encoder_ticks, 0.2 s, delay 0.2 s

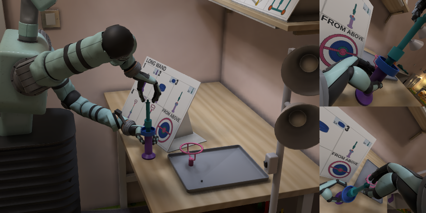R joints 120 62 -101 131 91 -89 137, 457 -123 979, 0 2 -100, 98 -18 0, 23, tips 13 21 105, 17 57 106, 4 58 105. L joints 30 17 -50 92 6 -11 109, 457 -117 803, 0 -98 -17, -100 0 0, 23, tips 14 -21 104, 19 -56 105, 5 -56 105. Torso joints 204. Base. Camera 155 -1522 1555, 22 89 -39, 97 -24 0
3409,2756,898,3542,3088,1037,3606,23,13,21,105,17,57,106,4,58,105,2384,2239,1481,3098,2111,1919,3292,23,14,-21,104,19,-56,105,5,-56,105,204,0,0,2048

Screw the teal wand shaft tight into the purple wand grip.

3347,2892,969,3561,3024,1196,3521,49,13,8,105,17,70,106,4,71,105,2384,2238,1481,3095,2109,1920,3291,8,17,-65,80,15,-25,89,4,-39,98,204,0,0,2048
